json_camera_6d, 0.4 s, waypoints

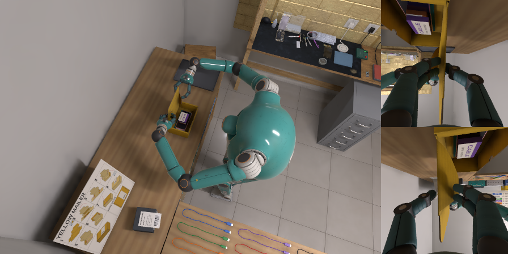R -71 -209 1626, -42 91 2, 89 42 -14, 32, tips 0 -25 145, 12 24 146, -12 24 147. L -134 -74 1560, 19 -53 83, -97 -24 7, 2, tips 0 5 143, 12 -13 146, -12 -16 145. Base. Camera 1510, 4 -47 -88
{"right": {"position": [-0.071, -0.209, 1.626], "rotation": [0.137, 0.046, 0.990, 0.895, 0.422, -0.144], "gripper": 0.032, "thumb": [0.000, -0.025, 0.145], "index": [0.012, 0.024, 0.146], "middle": [-0.012, 0.024, 0.147]}, "left": {"position": [-0.134, -0.074, 1.560], "rotation": [-0.163, 0.814, 0.558, -0.968, -0.240, 0.068], "gripper": 0.002, "thumb": [0.000, 0.005, 0.143], "index": [0.012, -0.013, 0.146], "middle": [-0.012, -0.016, 0.145]}, "base": [0.000, 0.000, 0.000]}

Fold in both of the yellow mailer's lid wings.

{"right": {"position": [-0.072, -0.208, 1.627], "rotation": [0.138, 0.046, 0.989, 0.894, 0.424, -0.144], "gripper": 0.026, "thumb": [0.000, -0.020, 0.145], "index": [0.012, 0.021, 0.147], "middle": [-0.012, 0.025, 0.147]}, "left": {"position": [-0.134, -0.074, 1.560], "rotation": [-0.164, 0.813, 0.558, -0.968, -0.241, 0.067], "gripper": 0.000, "thumb": [0.000, -0.018, 0.128], "index": [0.012, 0.009, 0.135], "middle": [-0.012, 0.005, 0.134]}, "base": [0.000, 0.000, 0.000]}
